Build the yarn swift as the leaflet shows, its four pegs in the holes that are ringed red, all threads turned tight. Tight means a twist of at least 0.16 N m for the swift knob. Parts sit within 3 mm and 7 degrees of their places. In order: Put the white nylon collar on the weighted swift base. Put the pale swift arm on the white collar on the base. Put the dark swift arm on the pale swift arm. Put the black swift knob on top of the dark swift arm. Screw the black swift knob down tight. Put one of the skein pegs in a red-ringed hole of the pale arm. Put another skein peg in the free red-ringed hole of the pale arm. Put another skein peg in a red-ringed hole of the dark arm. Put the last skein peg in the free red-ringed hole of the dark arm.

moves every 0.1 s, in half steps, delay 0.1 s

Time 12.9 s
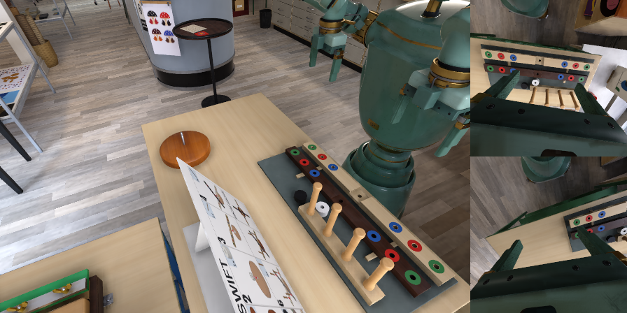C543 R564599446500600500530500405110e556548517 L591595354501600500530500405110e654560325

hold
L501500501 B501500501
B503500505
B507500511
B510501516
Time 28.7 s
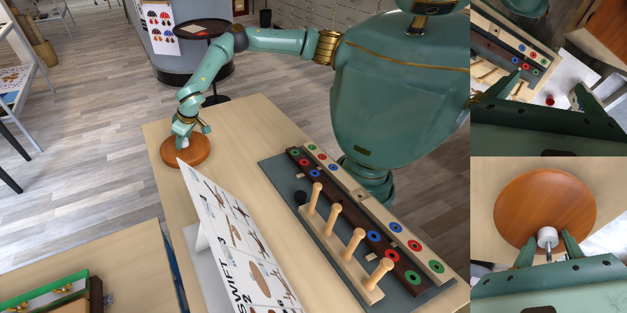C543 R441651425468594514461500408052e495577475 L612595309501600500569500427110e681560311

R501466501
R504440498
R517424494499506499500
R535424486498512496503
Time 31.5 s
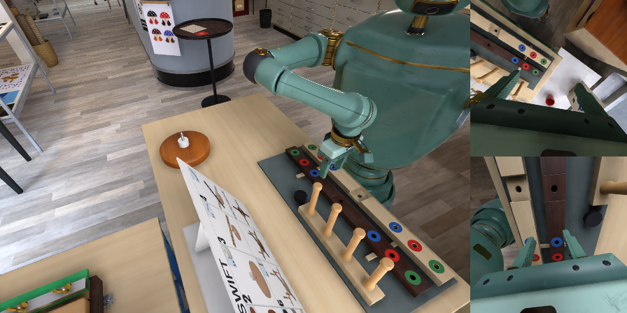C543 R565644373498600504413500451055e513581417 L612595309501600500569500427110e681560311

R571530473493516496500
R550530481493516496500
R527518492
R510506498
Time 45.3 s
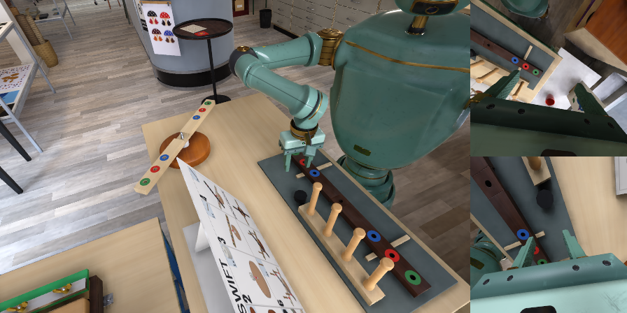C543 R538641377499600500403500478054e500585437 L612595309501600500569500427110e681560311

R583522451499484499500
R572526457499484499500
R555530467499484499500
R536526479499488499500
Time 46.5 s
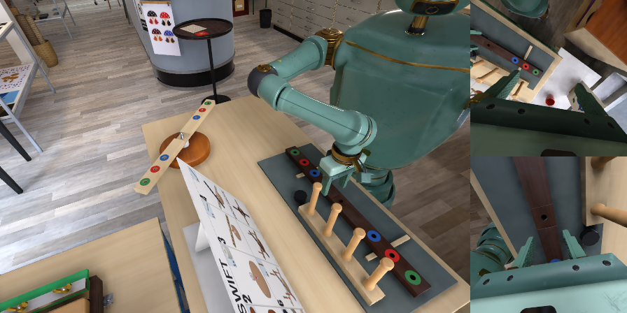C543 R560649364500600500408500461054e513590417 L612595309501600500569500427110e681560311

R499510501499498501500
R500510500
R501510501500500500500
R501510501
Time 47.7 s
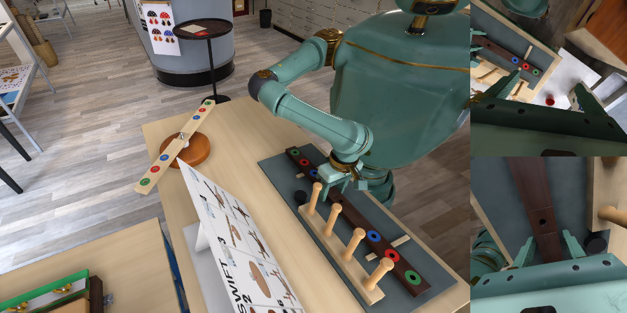C543 R560656364500600500408500460054e513594417 L612595309501600500569500427110e681560311

hold
R500500500500500500460
R500500500500500500460
R501500501500500500461
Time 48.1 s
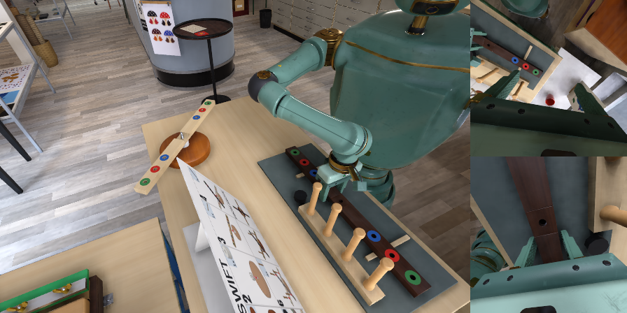C543 R560657364500600500408500460039e514594417 L612595309501600500569500427110e681560311

hold
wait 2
R500468500
R502438504500498500500
R500424524499490499500
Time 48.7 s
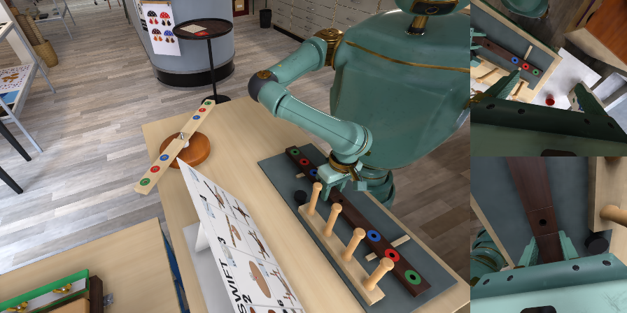C543 R560655364500600501408500460039e513593417 L612595309501600500569500427110e681560311

R496430548499482499500
R469442564500480500500
R438456568500480500500
R418466566500482500500
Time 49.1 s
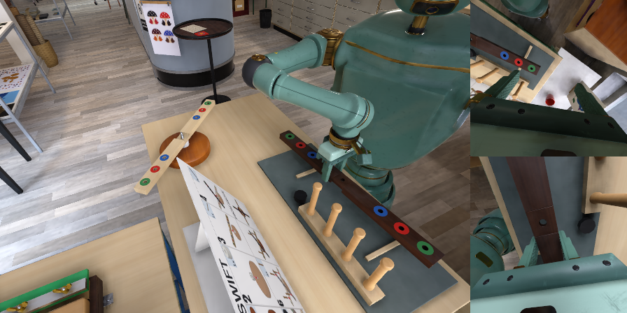C543 R556640374500600500414500449039e505581428 L612595309501600500569500427110e681560311

R412472563500484500500
R409474560501484501500
R406476558501484501500
R403478555500486500500
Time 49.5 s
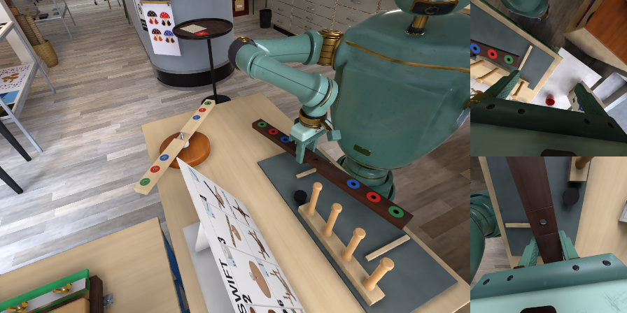C543 R538634387500600500422499437039e497576449 L612595309501600500569500427110e681560311

R403482555500486500500
R402482554500486500500
R402484554501488501500
R400486552501488501500
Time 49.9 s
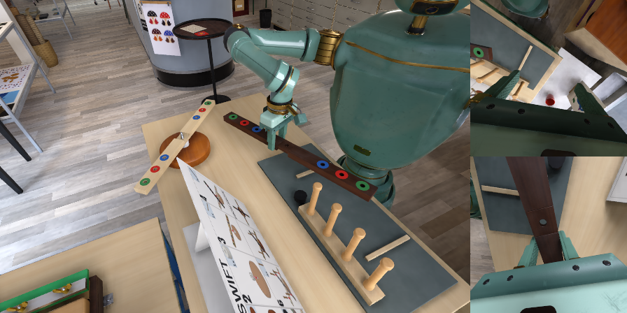C543 R518631398500600499430500428039e495574468 L612595309501600500569500427110e681560311

R399486551500488500500
R399488548500488500500
R399490548500488500500
R399492548501486501500
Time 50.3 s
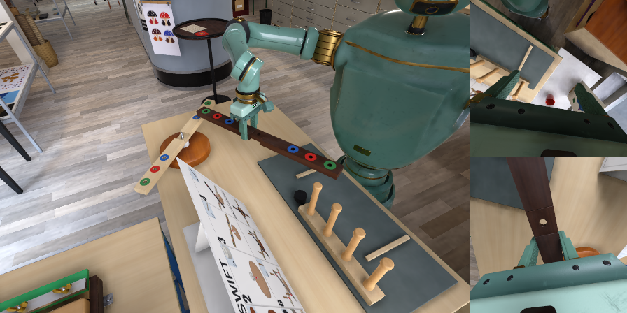C543 R497629408501600500438500422039e497573481 L612595310501600500569500427110e681560311

R397492547500486503500
R396494545499488501500
R397496544500488500500
R396500543501488501500
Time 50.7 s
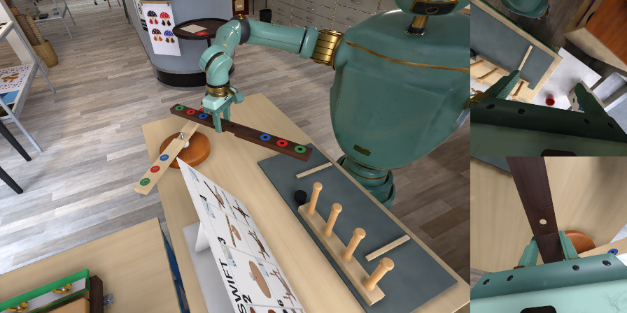C543 R478628416501600499446500416039e497573486 L612595310501600500569500427110e681560311

R395502540500488503500
R395508537499486501500
R395512531499486501500
R398518525501486501500
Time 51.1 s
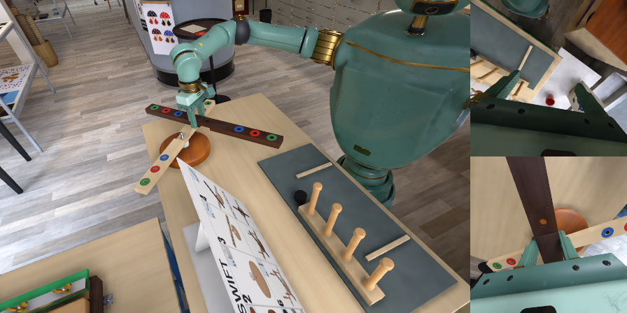C543 R454629426501600499456500410039e497574481 L612595310501600500569500427110e681560311

R406524519503488503500
R424528509500490503500
R443528502500492503500
R469518498
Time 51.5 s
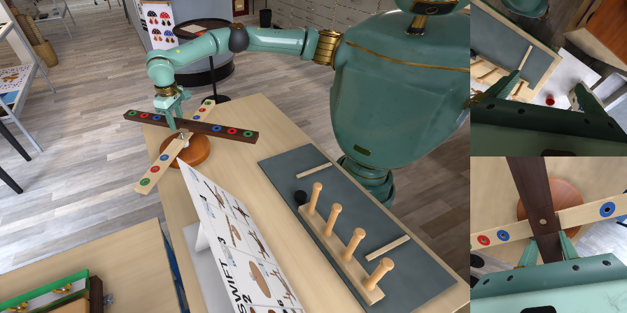C543 R436635428502600499465500407039e495578467 L612595309501600500569500427110e681560311

R489506500500498503500
hold
hold
hold
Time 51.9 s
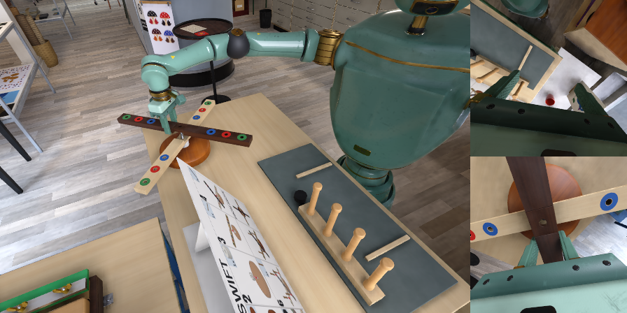C543 R433637428500600500466500406039e495579466 L612595309501600500569500427110e681560311

hold
R500498500
R499500501
R497504500
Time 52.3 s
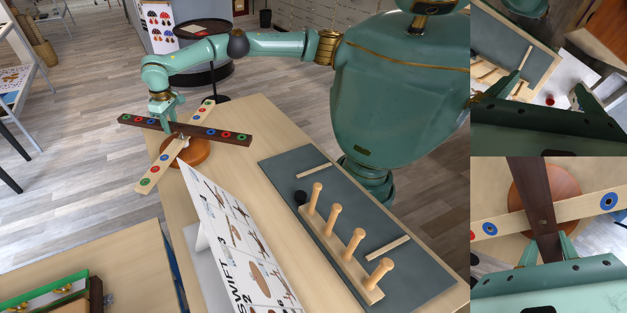C543 R433637428500600500466500406039e495579465 L612595310501600500569500427110e681560311

R500508500
R501510501
R501508501
R501508501
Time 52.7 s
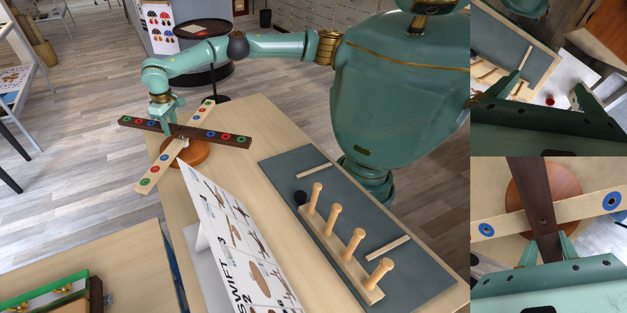C543 R432639428500600500466500406039e495580464 L612595310501600500569500427110e681560311

R501508501
R501508501
R501508501
R501510501
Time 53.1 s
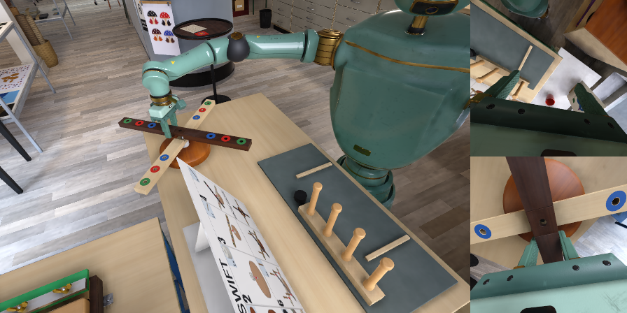C543 R432642428500600500466500406039e495581464 L612595310501600500569500427110e681560311

R501510501
R501508501
R503508500
R503508500
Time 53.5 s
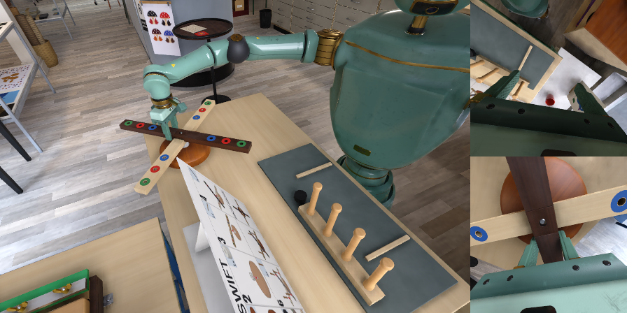C543 R432644428500600500466500406039e494583464 L612595309501600500569500427110e681560311

R501508501
R501510501
R500510500
R500506500
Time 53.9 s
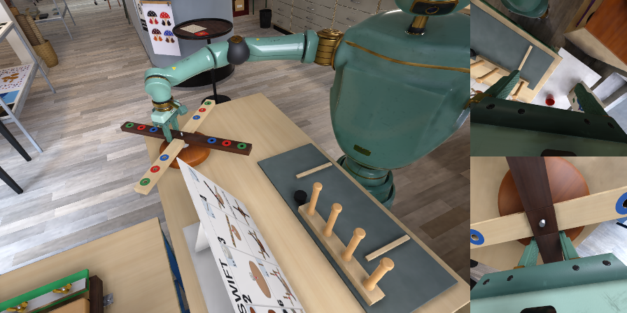C543 R432647428500600500466500406039e494584464 L612595309501600500569500427110e681560311

hold
hold
R500500503500502500515
hold
hold
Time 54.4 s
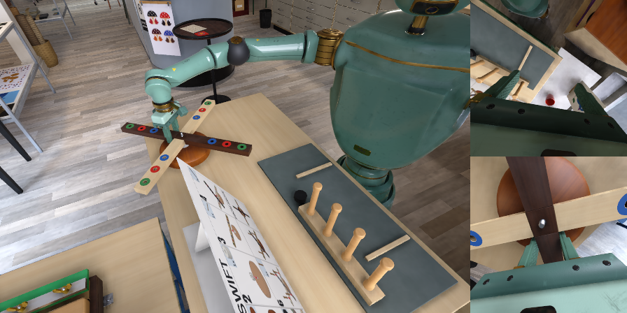C543 R432647428500600500466500406051e494584464 L612595309501600500569500427110e681560311

hold
R501482499
R501454499
R508438497501492501500
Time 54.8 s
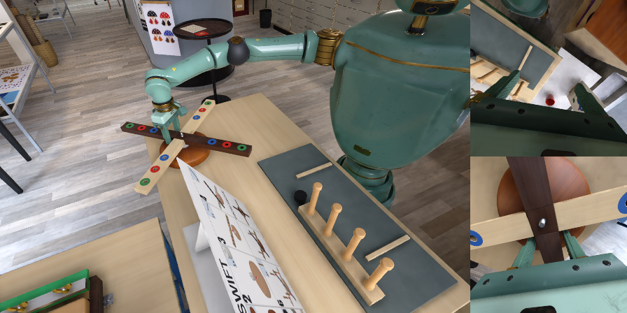C543 R432645428500600500465500406054e494582464 L612595309501600500569500427110e681560311

R521442495502480504500
R539458487502470504500
R554470477502466507500
R567478466502464507500
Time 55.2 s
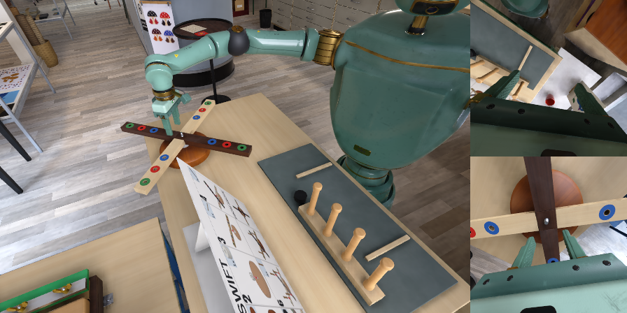C543 R438634426497600500481500402054e495576473 L612595310501600500569500427110e681560311

R573482462500462506500
R577486457500464506500
R582490453500464506500
R583492448500464506500
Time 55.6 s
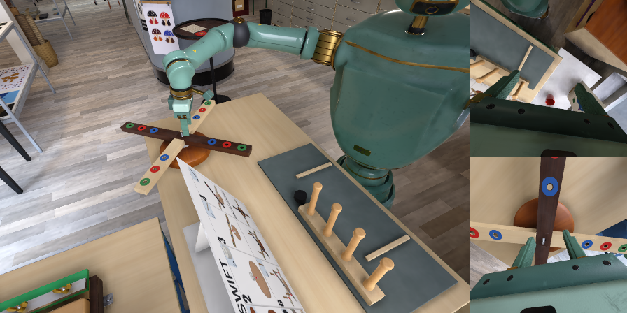C543 R454631417491600500507500400054e496573479 L612595310501600500569500427110e681560311

R586494446499462504500
R587496444497462506500
R590498444497464506500
R591498442496464504500
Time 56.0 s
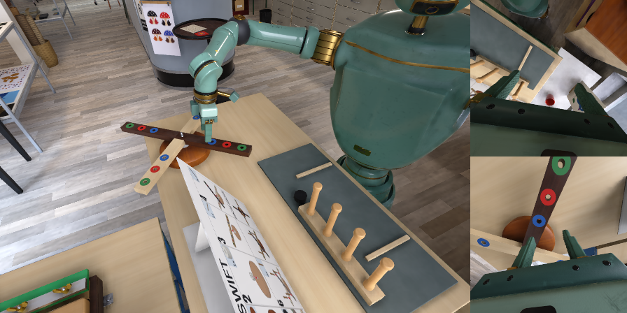C543 R472630406486599496534501406054e496572477 L612595310501600500569500427110e681560311

R590500441496464504500
R590504441496462504500
R590506441496462504500
R590508441496464504500
